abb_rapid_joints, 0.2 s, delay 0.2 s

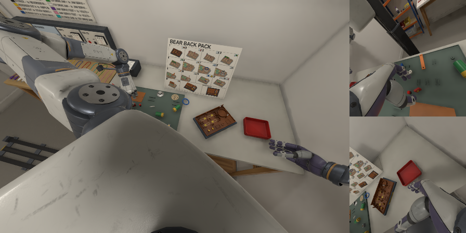R joints 49 60 -66 104 -78 47 -119, 488 -141 146, -35 84 -41, 80 4 -61, 96, tips 15 -12 123, 21 106 124, 4 106 125, -13 107 122, -28 104 102. L joints 65 105 -101 96 -58 80 40, 194 542 83, 0 0 -100, 45 89 0, 47, tips 15 -15 125, 24 -76 125, 6 -79 125, -10 -40 66, -22 -39 59. Torso joints 759. Base. Head 47 60. Camera 95 49 633, 33 36 -87, 74 -68 0
T_ROB_R: MoveAbsJ [49.4,60.4,-66.1,104.3,-78.4,46.5,-119.1], vmax, fine, tool0;
T_ROB_R: g_MoveTo 96.0;
T_ROB_R: Set_thumb [15.0,-12.1,123.1];
T_ROB_R: Set_index [21.1,105.7,124.2];
T_ROB_R: Set_middle [4.0,106.4,125.3];
T_ROB_R: Set_ring [-12.5,106.7,121.6];
T_ROB_R: Set_little [-28.1,104.4,102.2];
T_ROB_L: MoveAbsJ [64.7,105.3,-101.4,95.8,-57.6,80.2,40.2], vmax, fine, tool0;
T_ROB_L: g_MoveTo 47.4;
T_ROB_L: Set_thumb [15.0,-14.8,124.5];
T_ROB_L: Set_index [23.6,-75.5,125.5];
T_ROB_L: Set_middle [5.8,-79.0,125.4];
T_ROB_L: Set_ring [-9.8,-40.0,65.9];
T_ROB_L: Set_little [-21.6,-38.6,59.3];
Set_torso [758.8];
Set_base [0.0,0.0,0.0];
Set_head [47.3,60.5];

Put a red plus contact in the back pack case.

T_ROB_R: Set_thumb [14.9,-12.0,123.1];
T_ROB_R: Set_index [21.1,105.6,124.3];
T_ROB_R: Set_ring [-12.6,106.7,121.6];
T_ROB_R: Set_little [-28.1,104.3,102.2];
T_ROB_L: MoveAbsJ [64.5,104.9,-101.9,95.6,-57.4,79.4,39.9], vmax, fine, tool0;
T_ROB_L: g_MoveTo 19.9;
T_ROB_L: Set_thumb [15.0,-30.6,124.5];
T_ROB_L: Set_index [23.6,-63.5,125.6];
T_ROB_L: Set_middle [5.8,-66.0,125.5];
T_ROB_L: Set_ring [-9.8,-40.0,65.8];
T_ROB_L: Set_little [-21.5,-38.6,59.2];
Set_base [-0.2,0.1,0.0];
